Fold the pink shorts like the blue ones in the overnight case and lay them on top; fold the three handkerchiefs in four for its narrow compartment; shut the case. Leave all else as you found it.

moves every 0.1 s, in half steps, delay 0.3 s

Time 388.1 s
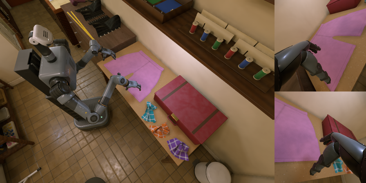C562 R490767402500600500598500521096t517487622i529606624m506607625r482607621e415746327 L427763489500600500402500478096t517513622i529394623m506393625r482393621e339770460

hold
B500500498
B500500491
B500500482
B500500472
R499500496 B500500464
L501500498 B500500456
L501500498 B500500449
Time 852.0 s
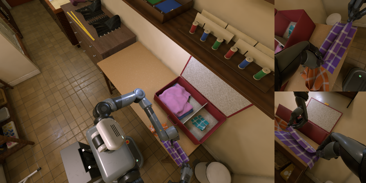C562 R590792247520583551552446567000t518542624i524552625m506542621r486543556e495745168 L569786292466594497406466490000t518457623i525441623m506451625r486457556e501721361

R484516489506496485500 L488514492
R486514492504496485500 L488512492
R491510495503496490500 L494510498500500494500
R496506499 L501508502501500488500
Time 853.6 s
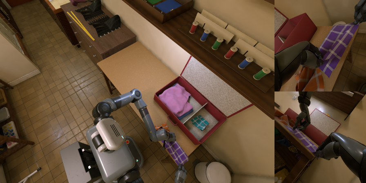C562 R584799244533574558536433565000t518542624i524552625m506542621r486543556e484754178 L568794292492600500401492490000t518457623i525442623m506451625r486457556e495727364

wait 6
Rt503530485i498482492m500494496r500500501 Lt503473486i499509497m500515491r500501501
Rt500509495i500498498m500510501r500499504 L498500499t501491495i500500499m500500496r500502504
Rt498483500i502519501m500528503r500497507 Lt499513500i501490501m500484500r500501507
Rt499475500i502519499m500533504r500499506 Lt499521501i501487502m500480500r500502509
Rt498470500i502522498m500530502r500500506 Lt498526502i501488502m500479500
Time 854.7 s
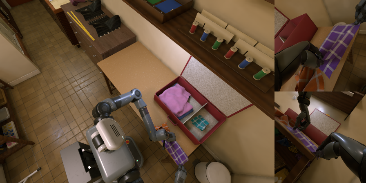C562 R584799244533574558536433565000t518542624i524552626m506542621r486542557e483754178 L569794292493600500401493490000t518457623i525441623m506451625r486457557e495727364

Rt499484500i501512499m500513500r500500504 Lt499514501i500495501m500489500
Rt500495500i501505500m500504500 Lt500504500m500497500
hold
Rm500499500
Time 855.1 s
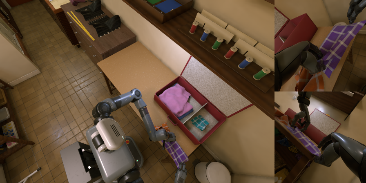C562 R584799244532574558536433565041t517518623i526575624m506577624r487541565e483754178 L568794292493600500401493490033t517478623i526428625m506429624r487460566e494727364

Rm500499500
hold
L499498498
R499500498
hold
L498498499
R501498498
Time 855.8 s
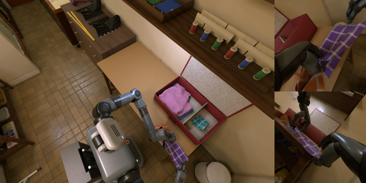C562 R584799244532574558536433565044t517516624i526577625m506577624r487540566e483754178 L568794292493600500401493490034t517479623i526428625m506428625r487460566e495727364

L498500499
R499500498 L498500499
hold
R499500498 L498498499
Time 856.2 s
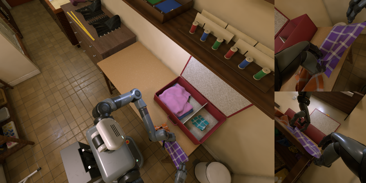C562 R584799243533574558536433565044t517516624i526577625m506577624r487540566e483754178 L568794292493600500401493490034t517479623i526428625m506428625r487460566e494727364

R500500494 L498496499
R500498487 L498490499
R499498483 L498486499
R499498481 L498486499
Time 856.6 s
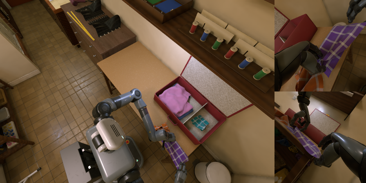C562 R584799243532574558536433565044t517516624i526577625m506577624r487540566e483753178 L568794292493600500401493490034t517479623i526428625m506428625r487460566e494727364

R499498481 L498488499
R499498483 L498488499
R504500485500494500500 L498484501501500498500
R516500488500480500500 L498478506501500496500
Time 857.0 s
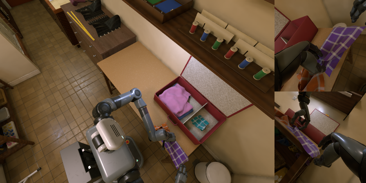C562 R584798239533574558536433565044t517516624i526577625m506577624r487540566e483752177 L567791292493600500401493490034t517479623i526428625m506428625r487460566e494726365

R526498489500472500500 L497476510499500496500
R529500488500470500500 L497476512499500496500
R526500489498470499500 L495478511501500496500
R526498491498470499500 L494476513501500496500
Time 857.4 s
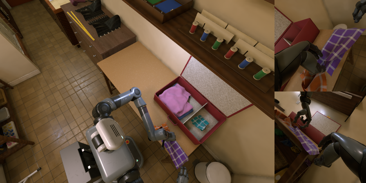C562 R586798236527574561529433568044t517516624i526577625m506577624r487540566e487751175 L567787292495600500401495490034t517479623i526428625m506428625r487460566e494725366

R526496489500470500500e579496508 L495476511499500496500
R526498489500468500500e579496515 L497476512499500496500
R524500495500470500500 L495478509
R521502506500472500500 L495482509501502498500
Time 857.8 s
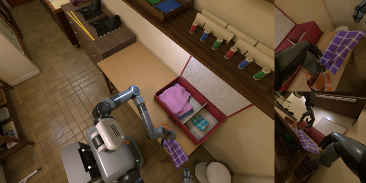C562 R591798234512574566513433573044t517516624i526577625m506577624r487540566e504750173 L566782295498600500401498490034t517479623i526428625m506428625r487460566e492723369

R518502511498474499500 L493484510500506500500
R515502513498474499500 L493486510500506500500
R515502513498474501500 L493486510500506500500e494482513
R517502513498474501500 L493486508500506500500
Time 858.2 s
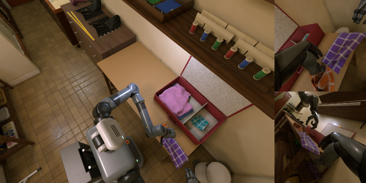C562 R596798233497574568496432574044t517516624i526577625m506577624r487540566e521749177 L565777297501600500400501491034t517479623i526428625m506428625r487460566e490721372

R517504513500474500500 L493486508500506500500
R516504515500474500500 L493486508500506500500
R511502512498480499500 L496488507
R507498506498490499500
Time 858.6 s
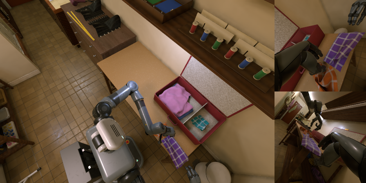C562 R599798236484574565482433572044t517516624i526577625m506577624r487540566e535747185 L563774299501600500400501496034t517479623i526428625m506428625r487460566e488718375

hold
L498500499
hold
R500500500
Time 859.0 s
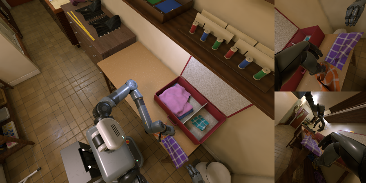C562 R601799238477574563473433569044t517516624i526577625m506577624r487540566e545745194 L562772300501600500400501498034t517479623i526428625m506428625r487460566e487717377

hold
L500498500
R500498500e496508493 L500498500e501500502
Re493514488 Le501504502
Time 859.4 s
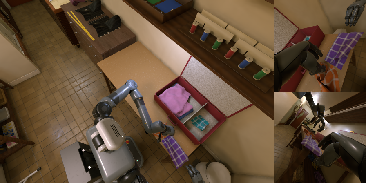C562 R601799237477574563473433569044t517516624i526577625m506577624r487540566e545745194 L562772300501600500400501498034t517479623i526428625m506428625r487460566e487717377

Re492518483 Le501510502
Re490520483 L502498501e501512502
Re489524480 Le503514503
R498498499e490526478 L500498500e503514503
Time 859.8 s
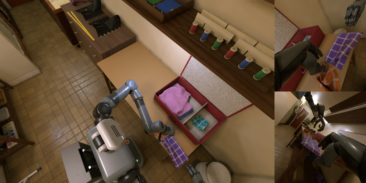C562 R601799238477574563473433569044t517516624i526577625m506577624r487540566e544746192 L562772300501600500400501498034t517479623i526428625m506428625r487460566e487717377

Re490528478 Le503516503
Re491530481 L500498500e503518503
Re493530481 L502498501e503520503
Re493530481 Le503520503
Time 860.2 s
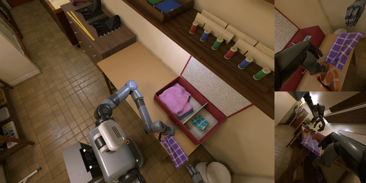C562 R601799237477575562473433570044t517516624i526577625m506577624r487540566e542751188 L562772300501600500400501498034t517479623i526428625m506428625r487460566e487720378

Re492532483 Le504520501
Re494532484 Le504520501
R499500498e494532484 Le504520501
Re496530486 L502500501e504520501
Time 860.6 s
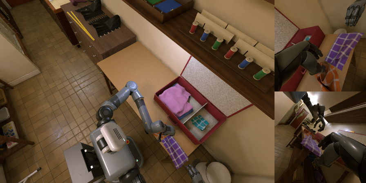C562 R601799238477575562473433570044t517516624i526577625m506577624r487540566e540758184 L562772301501600500400501498034t517479623i526428625m506428625r487460566e488725379

Re497528489 Le504520501
Re499526489 Le502518501
Re498522491 L500500500e502514501
Re500518494 Le502512499
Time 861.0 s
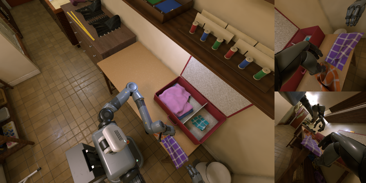C562 R601799237477575562473433570044t517516624i526577625m506577624r487540566e539765180 L562772301501600500400501498034t517479623i526428625m506428625r487460566e489729379

R500500500e499514496 Le502510499
Re499512496
hold
hold
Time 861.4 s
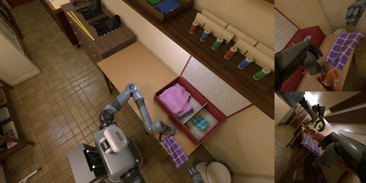C562 R601799237477574563473433569044t517516624i526577625m506577624r487540566e539770178 L562772301500600500400500498034t517479623i526428625m506428625r487460566e489733379

hold
hold
R486508513502498501500t500497500i500503500m500503500
R474512524504496501500t500494500i501506500m500506500
R471514529503494503500
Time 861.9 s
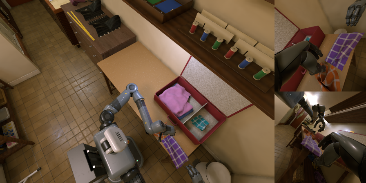C562 R601799237477574563473433569044t517516624i526577625m506577624r487540566e539771177 L562772301501600500400501498034t517479623i526428625m506428625r487460566e489734379

R471512529505494504500
R471514529506496502500t500499500
R474514526504496501500
R483516516
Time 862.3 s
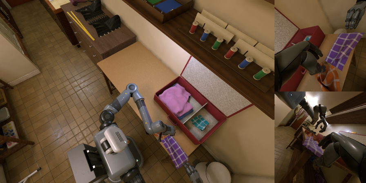C562 R596801242474573563472432567054t517512624i527582625m506582624r487540566e537773177 L562772300500600500400500498034t517479623i526428625m506428625r487460566e489734379

R494518507
hold
R500502500
L500500500
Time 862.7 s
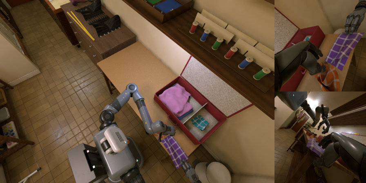C562 R591804247471571565471429565056t517511624i527583625m506583624r487540566e534776178 L562772301500600500400500498034t517479623i526428625m506428625r487460566e489734379

hold
hold
R500502500
hold
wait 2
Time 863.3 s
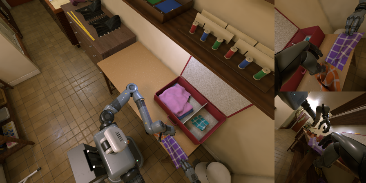C562 R591805247471571565471429565056t517511624i527583625m506583624r487540566e534776178 L562772300500600500400500498034t517479623i526428625m506428625r487460566e489734379

hold
R500502500
hold
hold
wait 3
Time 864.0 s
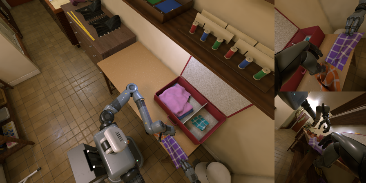C562 R591806247471571565471429565056t517511624i527583625m506583624r487540566e534777179 L562772300500600500400500498034t517479623i526428625m506428625r487460566e489734379

R500502500
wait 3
R500502500
hold
R501502502
R505502504
R508502507
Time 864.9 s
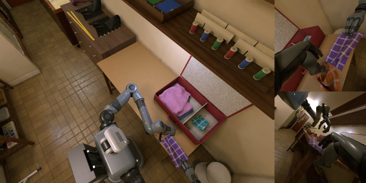C562 R591806247471571565471429565056t517511624i527583625m506583624r487540566e534777179 L562772300500600500400500498034t517479623i526428625m506428625r487460566e489734379

R510502509
R510502509
R510502507
R510502507
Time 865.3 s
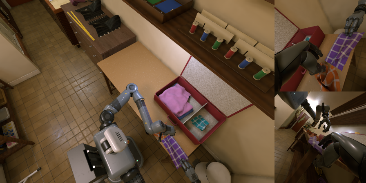C562 R592807248471571565471429565056t517511624i527583625m506583624r487540566e535777180 L562772300500600500400500498034t517479623i526428625m506428625r487460566e489734379

R510500509
R510502509i500499500
R510502509
R507502506
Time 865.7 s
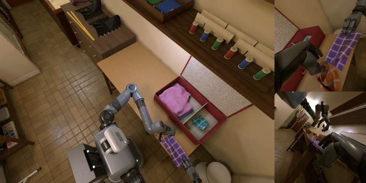C562 R594807249471571565471429564057t517511624i527584625m506583624r487540566e538777182 L562772300501600500400501498034t517479623i526428625m506428625r487460566e489734379

R503502503i500498500
R502502501500500500500
Rm500499500
hold
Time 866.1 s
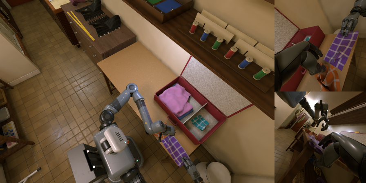C562 R596807251471571565471429564057t517511624i527584625m506584624r487540566e540777184 L562772300500600500400501498034t517479623i526428625m506428625r487460566e489734379

hold
Ri500497500
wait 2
Rm500498501
Ri500497500
hold
R500502500i500497500
Ri500497500
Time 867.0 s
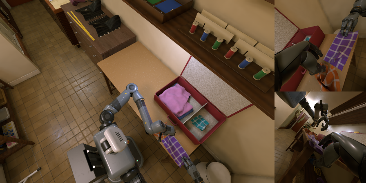C562 R596807251471570565471429564057t517511624i527584625m506583625r487540566e540777184 L562772300501600500400501498034t517479623i526428625m506428625r487460566e489734379

Rm500499499
hold
Ri500497500
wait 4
R501498498505500504500t500502500i500496500m500498500
R501492498511498505500t500505500i499492500m500493500
R501490498513498506500i500495500m500495500
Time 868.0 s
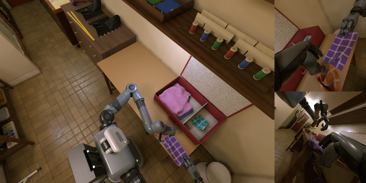C562 R596807251471570565471429564056t517511624i527583625m506583624r487540566e540777184 L562772300501600500400501498034t517479623i526428625m506428625r487460566e489734379

R502490499515498506500t500505500i500495500m500495500
R503496497518496509500t500504500i500496500m500495500
R504504495522496511500t500504500
R504506495524496511500t500504500
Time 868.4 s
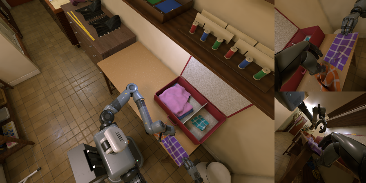C562 R596805251468564570474423558046t517515624i526577625m506577624r487540566e540778186 L562772300500600500400500498034t517479623i526428625m506428625r487460566e489734379

R504508495523494513500t500506499i500496499m500498499
R504508495525494514500t500501500i500500499m500500501
R502506499522496511500i500501500m500501500
R495500509513498506500e505504512
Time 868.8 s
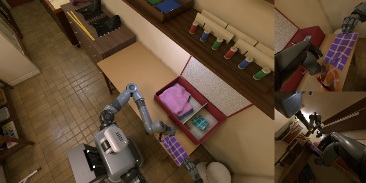C562 R597805250461548579479412543037t517520624i526573625m506573624r487540566e543781192 L562772300500600500400500498034t517479623i526428625m506428625r487460566e489734379

R489492516
R489484509
R498476501
R503478497
